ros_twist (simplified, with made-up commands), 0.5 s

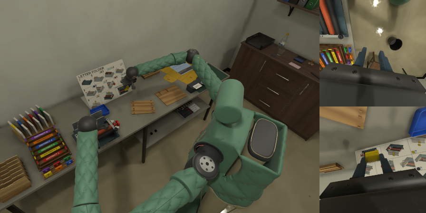R 865 -213 978, 36 -13 -92, 35 94 0, 39. L 612 407 1104, -1 0 -100, -85 53 1, 36. Base. Camera 107 756 2052, 29 -63 -72, -86 -50 9

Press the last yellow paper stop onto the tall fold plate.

right_twist: {linear: {x: 0.027, y: 0.292, z: 0.036}, angular: {x: 0.00, y: 0.00, z: 0.00}}
right_gripper: {position: 0.029}
left_twist: {linear: {x: 0.000, y: 0.000, z: 0.000}, angular: {x: 0.00, y: 0.00, z: 0.00}}
left_gripper: {position: 0.036}
cmd_vel: {linear: {x: 0.000, y: 0.000}, angular: {z: 0.000}}
